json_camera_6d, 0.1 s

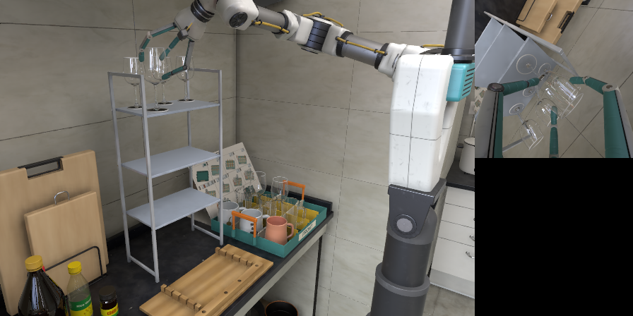R -233 -272 1011, -66 49 57, -55 -83 8, 76, tips 0 -41 200, 39 23 200, -40 24 200. Base. Camera 746, 1 -95 -31
{"arm": {"position": [-0.233, -0.272, 1.011], "rotation": [-0.511, 0.259, -0.820, -0.546, -0.834, 0.076], "gripper": 0.076, "thumb": [0.000, -0.041, 0.200], "index": [0.039, 0.023, 0.200], "middle": [-0.040, 0.024, 0.200]}, "base": [0.000, 0.000, 0.000]}

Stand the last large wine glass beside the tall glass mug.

{"arm": {"position": [-0.233, -0.272, 1.011], "rotation": [-0.511, 0.259, -0.820, -0.545, -0.835, 0.076], "gripper": 0.057, "thumb": [0.000, -0.031, 0.198], "index": [0.023, 0.014, 0.197], "middle": [-0.023, 0.013, 0.197]}, "base": [0.000, 0.000, 0.000]}
